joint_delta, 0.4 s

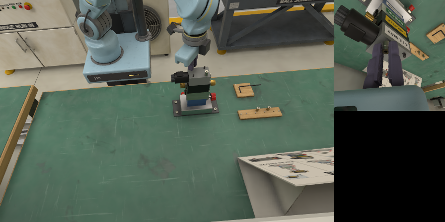R joints -63 26 -21 94 -9 71 -35, 404 378 218, 1 1 -100, -80 60 0, 9. Torso joints 473. Base. Camera 873 287 654, -56 -1 -83, 6 100 -5

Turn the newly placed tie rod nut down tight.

R410530359490571532953491 T499 B500500500
